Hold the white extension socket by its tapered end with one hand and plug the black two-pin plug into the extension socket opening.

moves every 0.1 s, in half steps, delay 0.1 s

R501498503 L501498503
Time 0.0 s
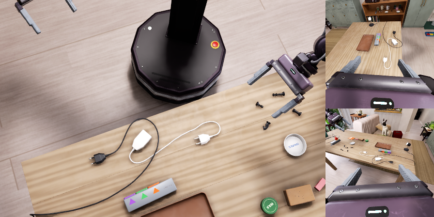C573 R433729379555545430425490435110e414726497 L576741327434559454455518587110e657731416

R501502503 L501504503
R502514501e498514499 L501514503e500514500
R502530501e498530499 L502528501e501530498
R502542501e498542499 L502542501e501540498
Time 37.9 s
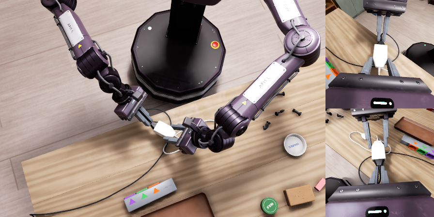C573 R498799324557568455450486415006e423762421 L514797315436573525550514586041e604725362

L502498501
L503498499498498499500
hold
hold
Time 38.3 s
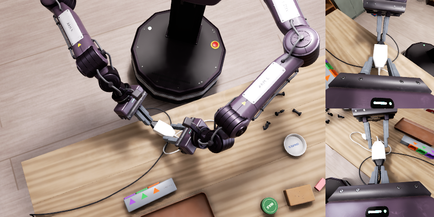C573 R498799325558568454450485415006e422763421 L514797315436572526550514585041e604725362

R498498503500500500534
hold
hold
hold
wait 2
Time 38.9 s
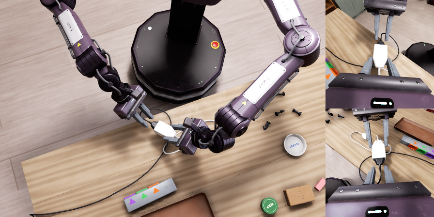C573 R498799325558568454450486415032e422763421 L514797315436573525550514586041e604725362

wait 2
R501498503 L499498502
R493492507 L494502498502498501500
R485484511 L486508495504494501500
R473470522 L472516488510488500500
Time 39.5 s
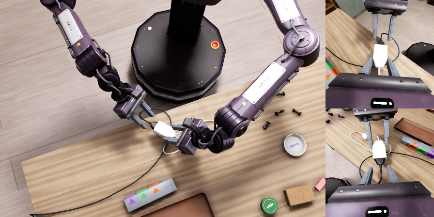C573 R497799325558568454450486415040e422762422 L514798315436572525549514586041e604726362

R459460535 L463520480513484499500
R452456549 L460524480513486499500
R453460562 L465524484512486501500
R458464566 L475524490507490500500
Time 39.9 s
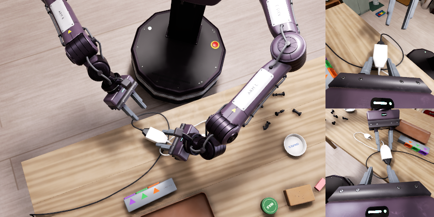C573 R489791332558568454450485415040e416759429 L506802310434571525541505591041e595731360

R463470557 L489524495504494501500
R475478541 L495522497503496499500
R486486524 L498518499
R495494511 L499510502500498500500
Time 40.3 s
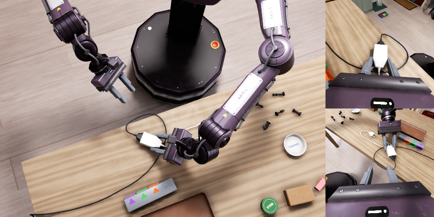C573 R480785344558568454450485415040e410755441 L502808308433570525536501593041e589736359

L502502501
hold
R503498502 L503498502
hold
hold
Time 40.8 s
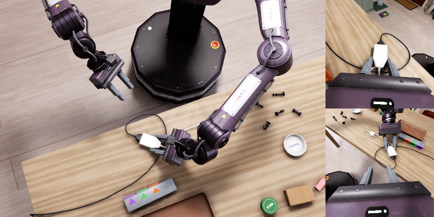C573 R480784345558568454450486415040e409755442 L502809308433570524535501594041e589737359

hold
L504498501
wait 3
L501498503502500501521
hold
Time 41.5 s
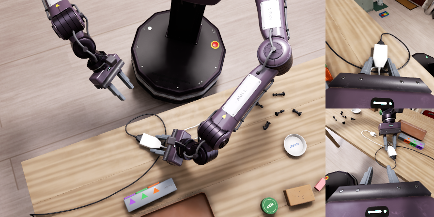C573 R480784345558568454450486415040e409755442 L502809308432570525535500594041e589737359

hold
hold
hold
hold
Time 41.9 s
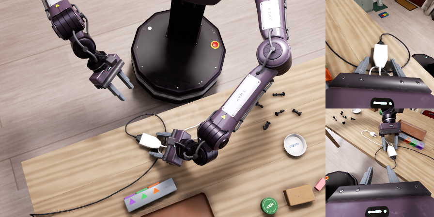C573 R480784345558568454450486415040e409755442 L502809308432569525535500594062e589737359

L506492502
L510478500
L517456500
L530432501
L540418505
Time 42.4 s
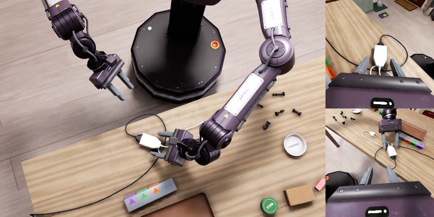C573 R480784345558568454450486415040e409755442 L504805308432569525535500594062e591734360

L547416513
L542432517
L530454513
L516474508
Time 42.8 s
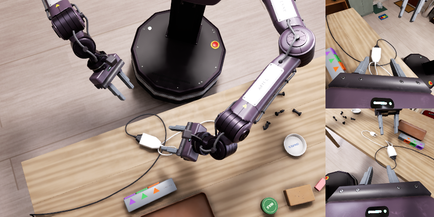C573 R480784345558568454450485415040e409755442 L513788309432569524534501594062e601724362

L507490505
hold
hold
hold
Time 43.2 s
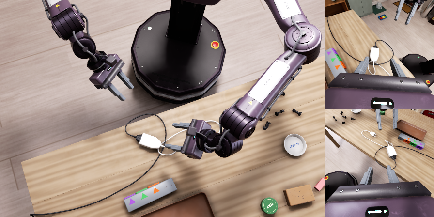C573 R480784345558568454450486415040e409755442 L515785310432569525535500594062e603722363

hold
hold
hold
hold
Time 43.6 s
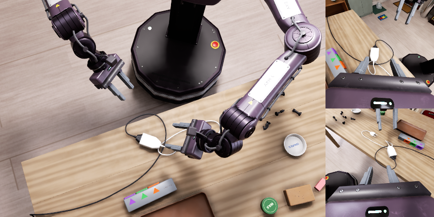C573 R480784345558568454450486415040e409755442 L515785310432569525535500594062e603722363

hold
hold
hold
hold
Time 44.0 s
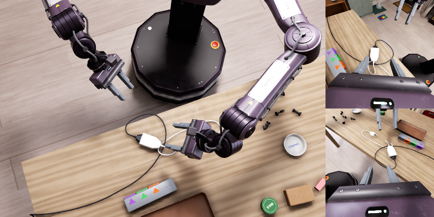C573 R480784345558568454450486415040e409755442 L515785310432569525535500594062e603722363

done
